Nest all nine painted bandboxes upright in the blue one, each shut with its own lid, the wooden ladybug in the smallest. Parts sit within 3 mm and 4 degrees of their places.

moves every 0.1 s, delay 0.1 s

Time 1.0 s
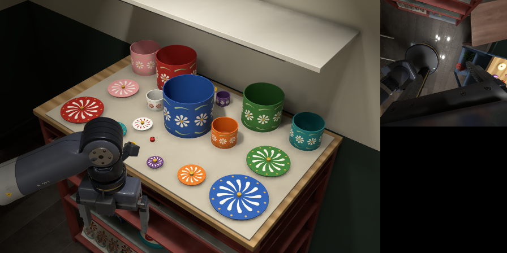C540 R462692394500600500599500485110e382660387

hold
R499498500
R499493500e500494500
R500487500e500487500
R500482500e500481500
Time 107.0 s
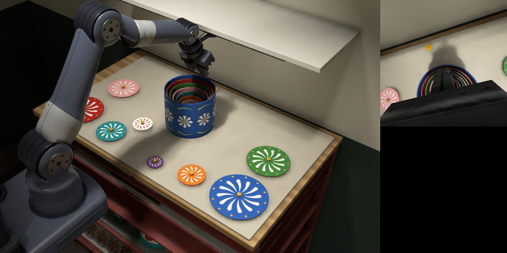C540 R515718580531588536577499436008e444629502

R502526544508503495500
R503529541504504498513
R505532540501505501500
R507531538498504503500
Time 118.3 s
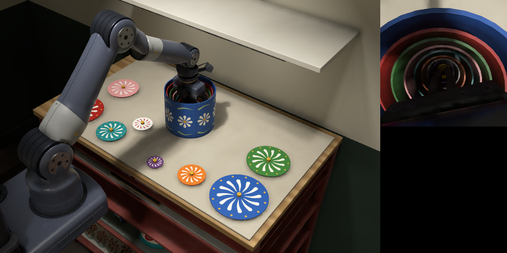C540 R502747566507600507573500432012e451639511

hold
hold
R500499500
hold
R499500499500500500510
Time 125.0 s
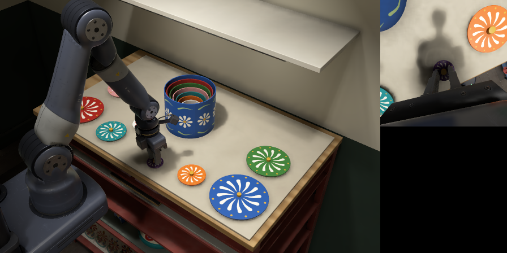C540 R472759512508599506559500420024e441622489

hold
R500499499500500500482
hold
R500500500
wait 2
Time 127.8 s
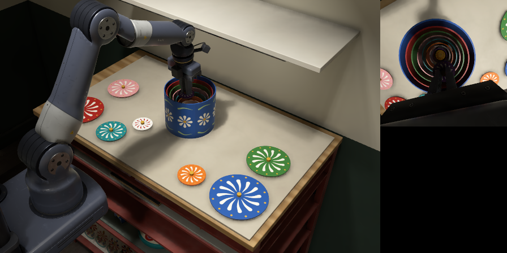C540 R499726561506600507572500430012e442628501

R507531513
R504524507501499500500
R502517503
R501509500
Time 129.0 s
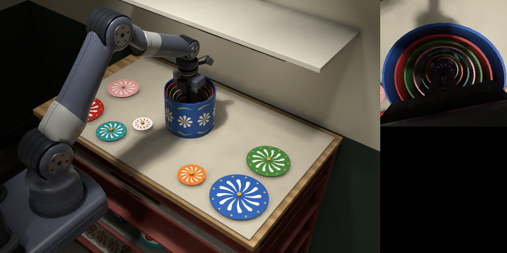C540 R502740567507599508573501431012e449637509

hold
hold
R499501499
R499503499
R499505499
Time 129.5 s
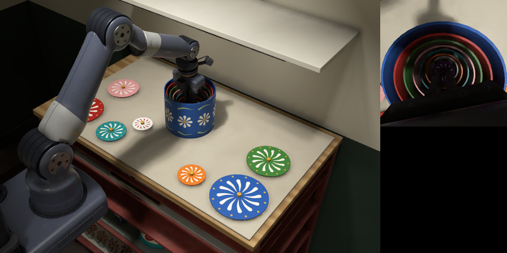C540 R502741566507599508573501431012e449637509

R499505499
R500505499
R500505499
R500504499
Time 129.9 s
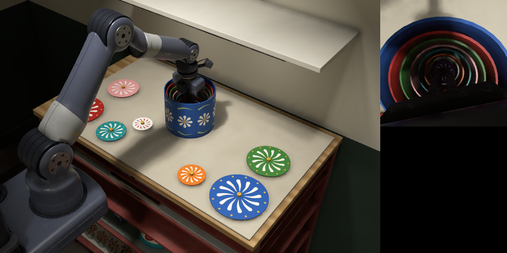C540 R502743566507599508573501431012e449638510

R499503499
R499503499
hold
R500500499500500500510
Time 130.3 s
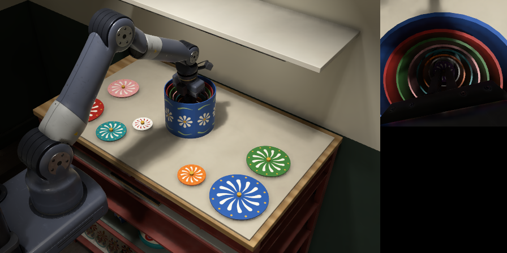C540 R502745566507599508573501431012e450638510

R500499499500500500509
hold
hold
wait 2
R499489499
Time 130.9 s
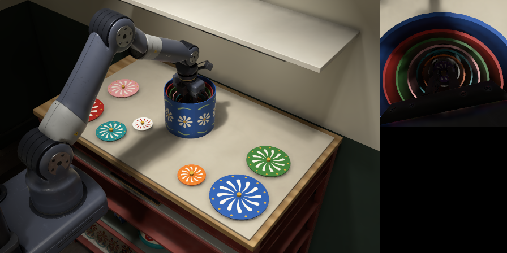C540 R502745566507599508573500431021e450639510

R497477497
R492466493500498500500
R485462489500497500500
R476462484500496500500
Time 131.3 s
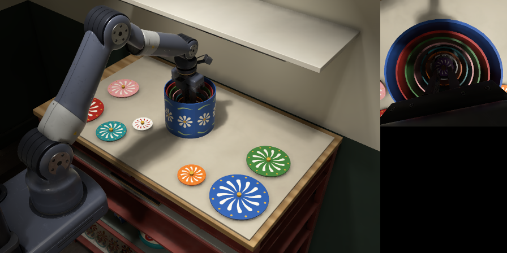C540 R500734565507599508574500433021e445631505

R468467481500495500503
R461476479500495500500
R456486481499495500503
R455499486499496500500
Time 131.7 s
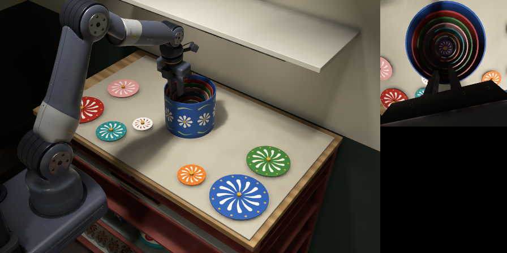C540 R487723558507599509578500437024e435623497

R457511492500497501500
R463524500500498501500
R467533508500499501504
R473537513
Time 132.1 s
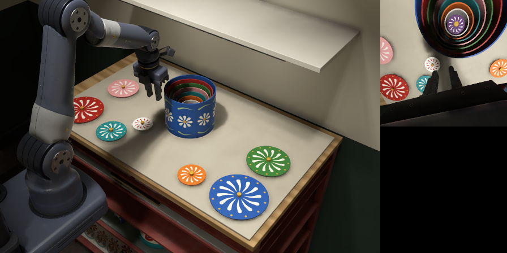C540 R467729555506599508581500441031e426620495

R479538513
R486534511500501500500
R491528508
R495521505
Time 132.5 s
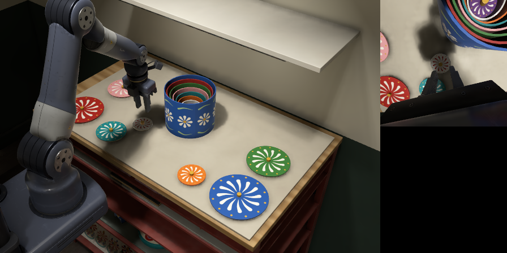C540 R459744561506600508581500441031e428625505

R497515502
R499508500
R500503499
hold
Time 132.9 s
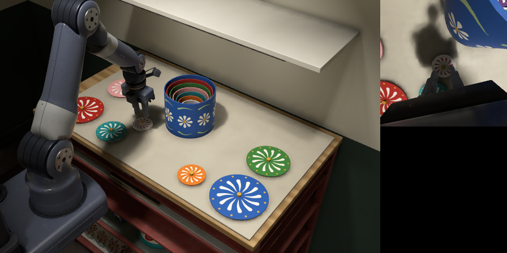C540 R458750562506600508581500441031e429627508

hold
hold
hold
R499511500
R499521500501500500493
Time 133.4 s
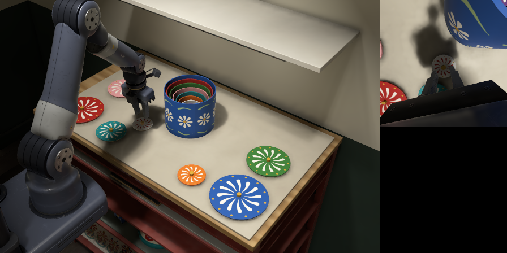C540 R458752562506599508580500441031e430628509

R499522499
R500515498
R500508499
R500502499
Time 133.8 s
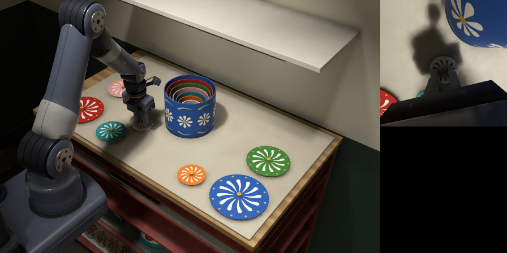C540 R458759562506599509580501441024e432631513

hold
R500499499500500500482
hold
hold
hold
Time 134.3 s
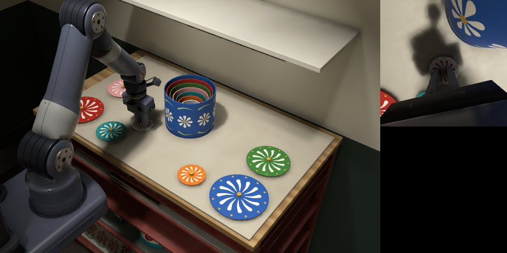C540 R458759562506599509580501441013e432631513

hold
hold
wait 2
R500489498
R501476497500501500500
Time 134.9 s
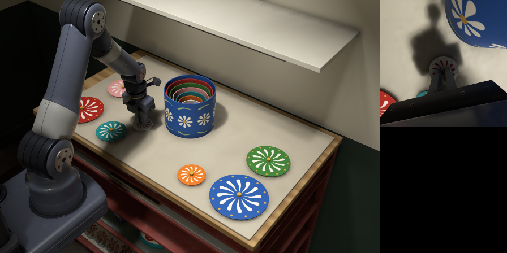C540 R458759562506599509580501441012e432631513

R502464494
R504457491501501500500
R506453489501502500500
R508451489
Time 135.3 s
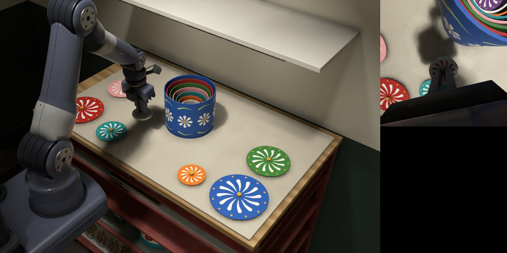C540 R459740559506599510579501439012e427622500

R512450490500502500500
R517452491500502500500
R524460495500502500500
R532470500
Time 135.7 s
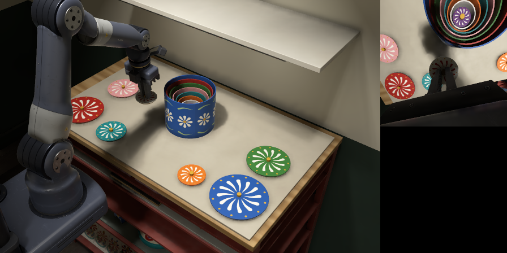C540 R467720556506599510578502437012e424617490

R540485506500502500500
R547496511500502500500
R548508514499502500500
R545517514499503500500
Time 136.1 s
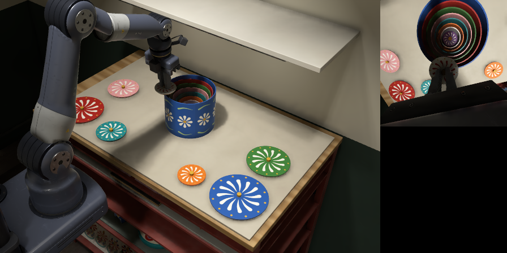C540 R486717560506599509576502435012e434622496

R538525513500503499500
R531529511500502499500
R522529509
R514526506500501499500
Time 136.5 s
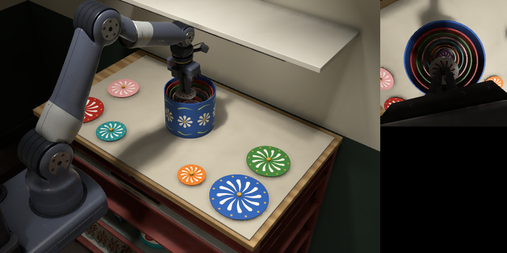C540 R500730565506600508574501432012e445632505

R508520503
R504515501501501500500
R501509500
hold
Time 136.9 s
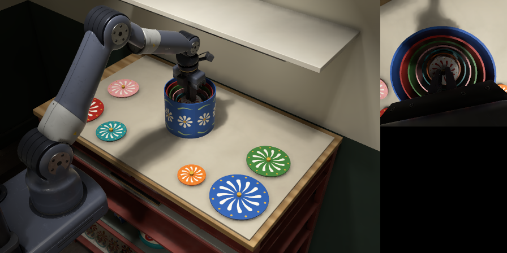C540 R502736566506599508573501431012e448635508

R499500499
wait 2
R499501499
R499503499
R500505499
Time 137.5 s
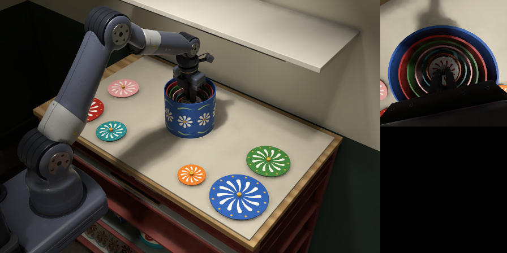C540 R502737566506599508573501431012e448636508

R500505499
R500505499
R499504499
R499504499
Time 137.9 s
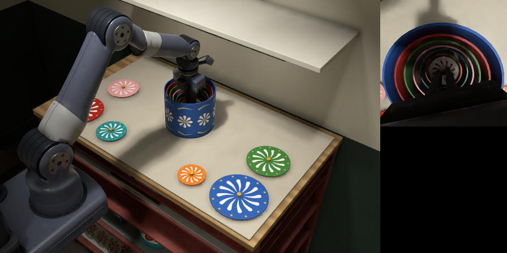C540 R502740566506599508573501431012e449637509

R500503499
R500503499
hold
R499500499500500500510
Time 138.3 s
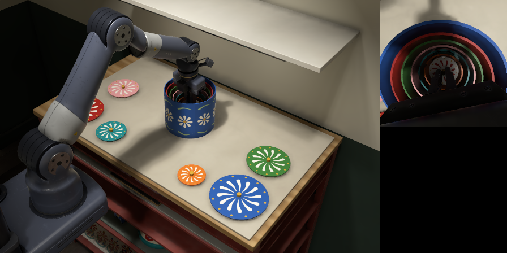C540 R502742566506599508573501431012e449637509

R499500499500500500509
hold
hold
R500499499
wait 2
R500489498
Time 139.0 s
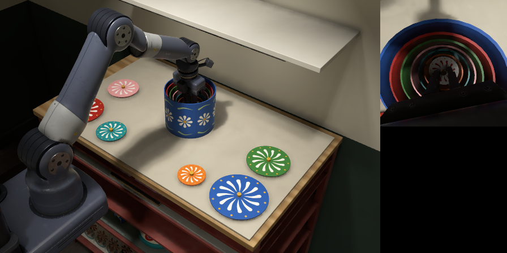C540 R502742566506599508573501431021e449637509

R499477496500501500500
R499466489500502500500
R499462479500503500500
R500465467500504500500
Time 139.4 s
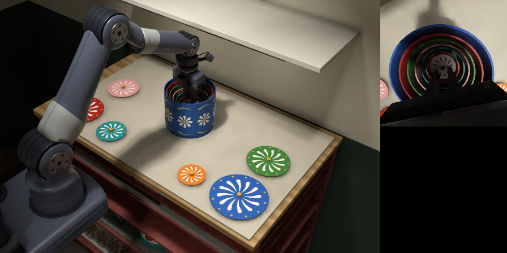C540 R502733564507599508572501430021e447633506

R500472458499506500503
R499482452499507500500
R499493449500507500503
R500504448500506500500
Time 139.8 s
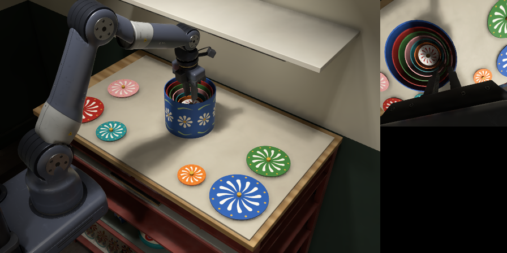C540 R502721548507599507566500425024e441624494

R501511449500506500504
R501517450500506500500
R500521451499507500500
R500524453499506500500
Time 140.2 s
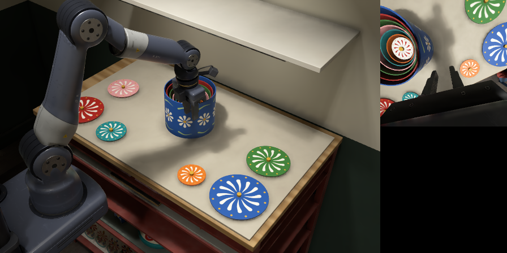C540 R502727523508599507558501418031e438619482

R500526455499506500500
R501527460500505500500
R501528465500505500500
R500528472500504500500
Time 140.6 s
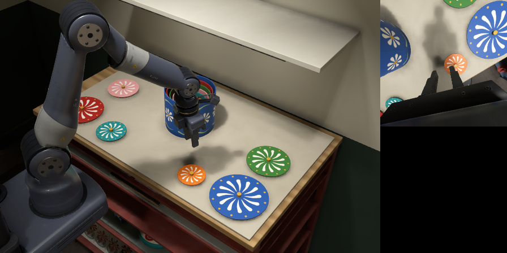C540 R502738505508599506550501414031e443620478

R500525480499503500500
R500520488
R500515493
R500509497
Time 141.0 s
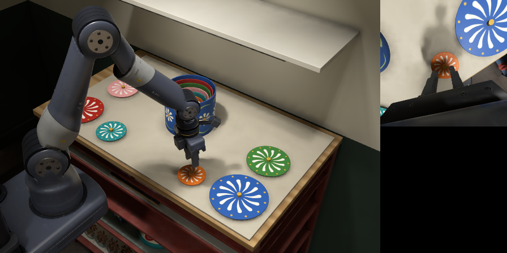C540 R502747498508600505547500412031e448623477

hold
R499501500
hold
hold
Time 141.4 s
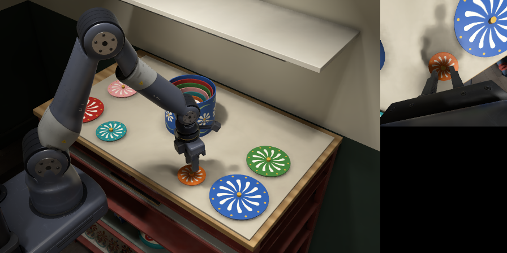C540 R502750497509600505547500412031e449624478

hold
R499511500
R499521500501500499493
R499522500
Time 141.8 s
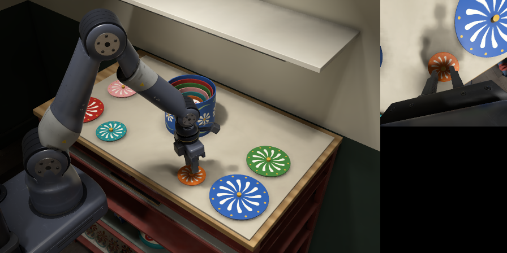C540 R502755497509599505547500412028e452626479

R499515500
R500508500
hold
hold
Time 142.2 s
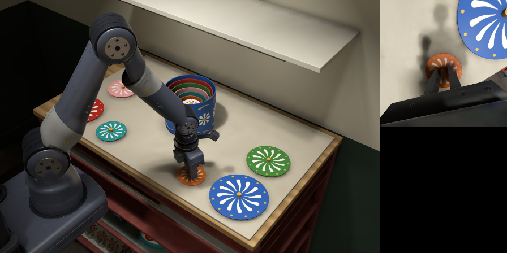C540 R502759497509599505547500412024e456628480

R500499500500500500483
hold
hold
hold
hold
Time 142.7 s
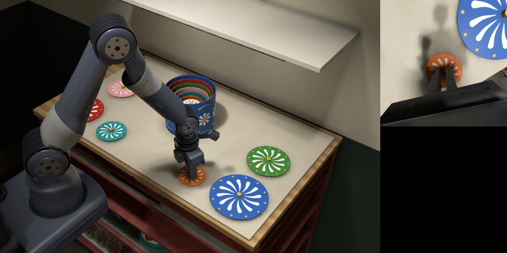C540 R502759497509599505547500412012e456628480

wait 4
R499500500
hold
hold
R498490502
R495478506500499500500
R490468513500497500500
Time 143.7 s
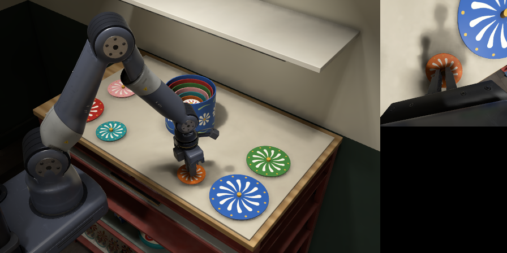C540 R502756498509599505547500412012e454627480

R484464520499496500500
R480462527499495500500
R478463530500494500500
R477464532500493500500
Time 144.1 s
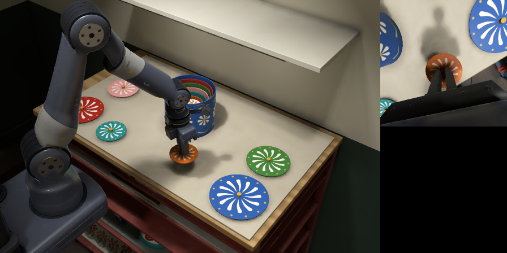C540 R495741507509599505553499415012e441620479

R479465533500493500500
R482465535500493500500
R485465537500493500500
R492468541500493501500
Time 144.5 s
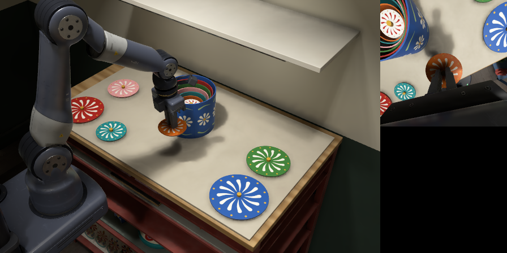C540 R486726522509599505562498421012e428615479

R499474544500494501500
R508483546500494501500
R515492548501495501500
R521502547501496501500
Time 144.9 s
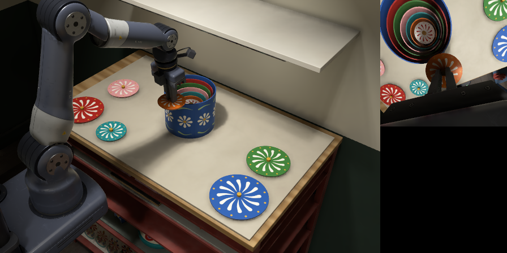C540 R488716545507600506569499428012e431618488

R524510544501497500500
R524518538501497499500
R522525531502498499500
R517528523
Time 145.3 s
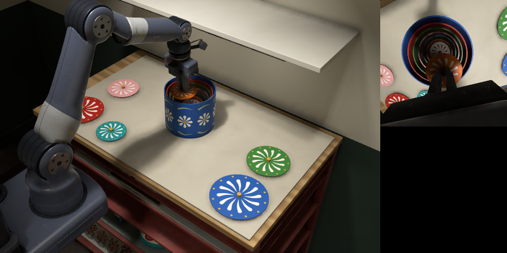C540 R498723562507600507572500431012e442628501

R511526515501499500500
R507520508
R504515503
R502508501
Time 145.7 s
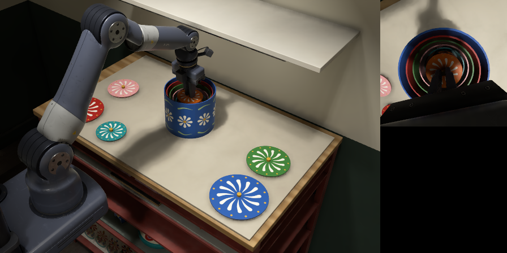C540 R502733566507599508573500431012e447634507

R500504500
hold
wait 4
R499498498
hold
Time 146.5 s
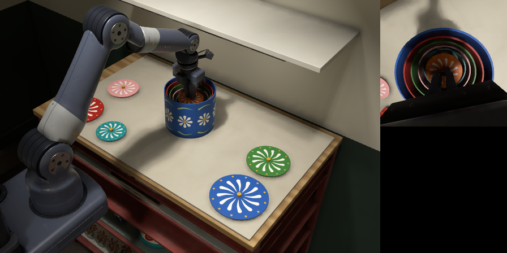C540 R502734567507599508573500431012e447635507

R500499498
hold
hold
hold
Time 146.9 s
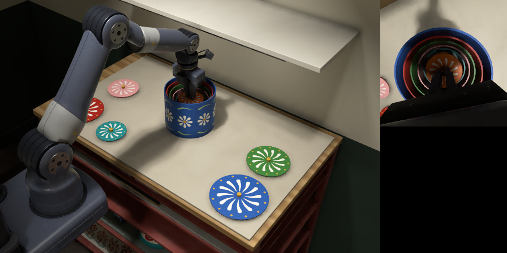C540 R502734566507599508573500431012e447634507

R499501499
R499504499
R500505500
R500505500
R500505499
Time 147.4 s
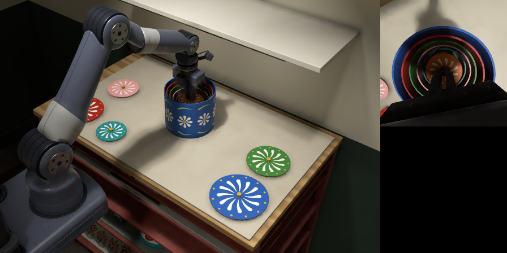C540 R502736567507599508573500431012e448635508

R499505499
R499504499
R499503499
R499502499
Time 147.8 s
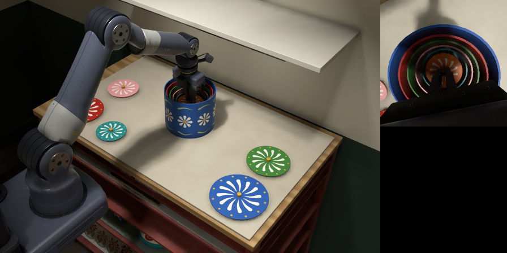C540 R502738567507599508573500431012e448636508

hold
hold
R499499500
R499500500
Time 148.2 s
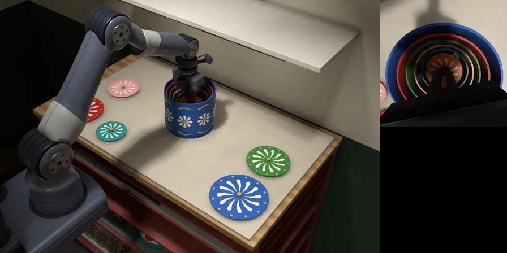C540 R502738567507599508573500431012e448636509

R499500499500500500510
R500500499500500500509
hold
hold
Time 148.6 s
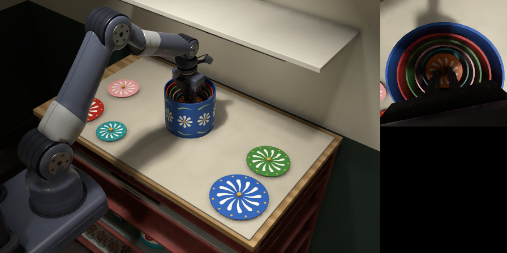C540 R502739567507599508573500431021e448636509

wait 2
R499488499
R496477498
R487468496500499500500
R476466494500497500500
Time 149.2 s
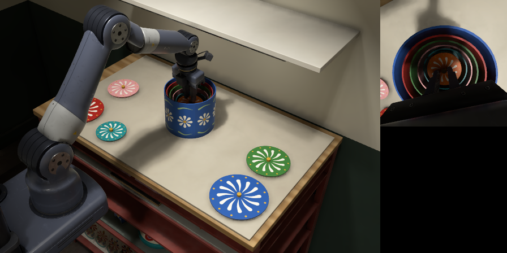C540 R501733566507599508573500432021e445632506

R465470492500495500500
R456477490500495501503
R451488488500494501500
R449498488500493501503
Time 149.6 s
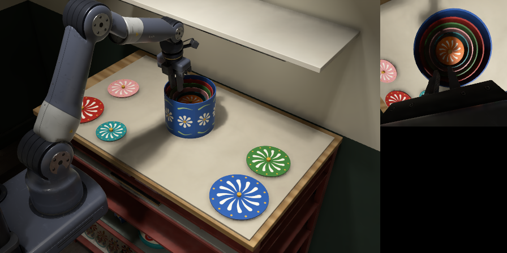C540 R487722564506599508577501436024e436625500

R450507489500493500500
R451513489500494500504
R451518489500494500500
R452520490500493501500
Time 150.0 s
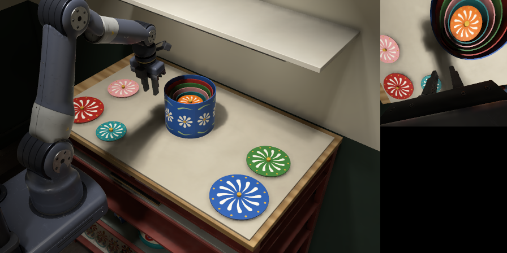C540 R463725559506599509583500445031e423618493

R454522490500493501500
R456524490500494500500
R459527491500494500500
R463528492500494501500
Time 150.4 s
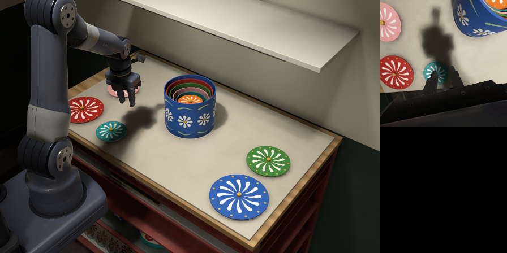C540 R443735555505599509588500453031e417617494

R473526494500496501500
R481524495500497500500
R488520497
R493515498
